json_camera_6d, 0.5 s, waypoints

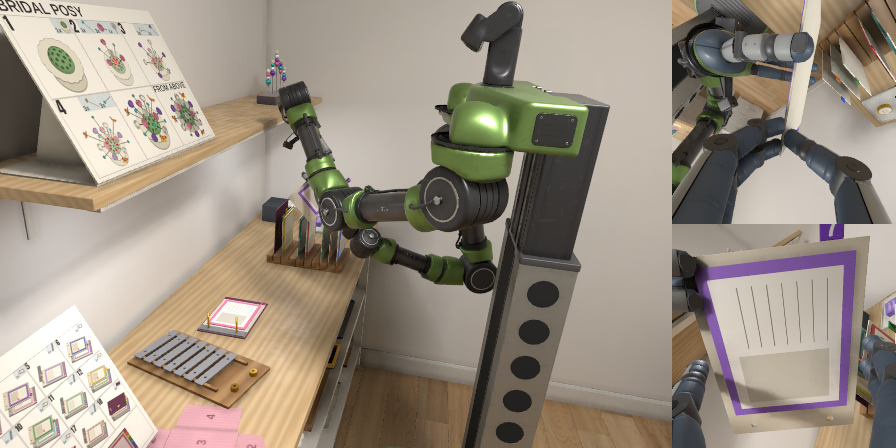R -54 -95 1497, -47 -47 75, 46 59 66, 126, tips 0 -81 142, 12 80 144, -12 79 143. L -29 -182 1460, 48 77 42, -39 -24 89, 0, tips 0 7 144, 12 -6 146, -12 -7 146. Base. Camera 760, 6 -93 -36
{"right": {"position": [-0.054, -0.095, 1.497], "rotation": [0.755, -0.653, 0.061, 0.459, 0.592, 0.662], "gripper": 0.126, "thumb": [0.000, -0.081, 0.142], "index": [0.012, 0.080, 0.144], "middle": [-0.012, 0.079, 0.143]}, "left": {"position": [-0.029, -0.182, 1.460], "rotation": [-0.785, 0.592, -0.181, -0.387, -0.240, 0.890], "gripper": 0.000, "thumb": [0.000, 0.007, 0.144], "index": [0.012, -0.006, 0.146], "middle": [-0.012, -0.007, 0.146]}, "base": [0.000, 0.000, 0.000]}

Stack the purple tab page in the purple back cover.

{"right": {"position": [-0.054, -0.095, 1.497], "rotation": [0.755, -0.653, 0.061, 0.459, 0.592, 0.663], "gripper": 0.115, "thumb": [0.000, -0.070, 0.147], "index": [0.012, 0.070, 0.148], "middle": [-0.012, 0.070, 0.147]}, "left": {"position": [-0.029, -0.182, 1.460], "rotation": [-0.785, 0.592, -0.181, -0.387, -0.240, 0.890], "gripper": 0.000, "thumb": [0.000, -0.015, 0.130], "index": [0.012, 0.010, 0.138], "middle": [-0.012, 0.013, 0.135]}, "base": [0.000, 0.000, 0.000]}
